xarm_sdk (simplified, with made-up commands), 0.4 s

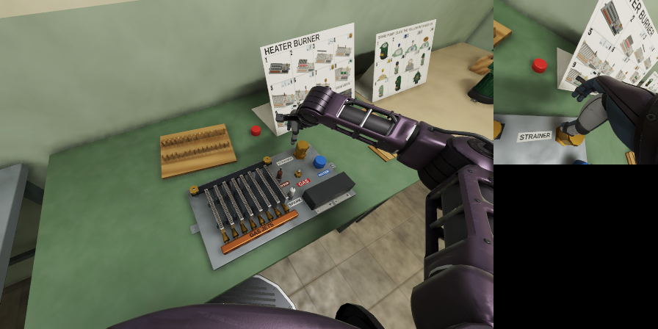R 580 -117 90, -4 2 -100, 100 0 -4, 50, tips 13 7 104, 20 70 105, 5 70 105, -8 33 55, -18 33 50. Base. Camera 125 2 533, 59 4 -81, 6 -100 0
arm.set_servo_cartesian([580.4, -116.7, 90.2, -177.9, -1.0, 90.0])
arm.set_gripper_position(532)
arm.move_thumb(12.8, 7.4, 104.5)
arm.move_index(20.3, 70.5, 105.1)
arm.move_middle(5.3, 70.5, 105.1)
arm.move_ring(-7.8, 33.2, 55.1)
arm.move_little(-17.6, 33.0, 50.1)
base.move(0.0, 0.0, 0.0)

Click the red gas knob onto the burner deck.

arm.set_servo_cartesian([643.8, -30.9, 89.6, -179.6, -0.5, 90.0])
arm.set_gripper_position(535)
arm.move_thumb(12.6, 7.5, 104.5)
arm.move_index(20.3, 70.3, 105.0)
arm.move_middle(4.8, 70.1, 105.5)
arm.move_ring(-7.9, 33.6, 54.4)
arm.move_little(-17.4, 33.1, 50.1)
